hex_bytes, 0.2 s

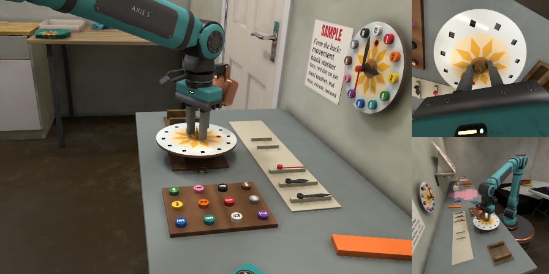R -6 349 815, 0 100 0, -72 0 70, 32. Base. Camera 414, 2 41 91, 100 -5 0

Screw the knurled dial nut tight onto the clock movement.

8008018008148067ABB4E800800800
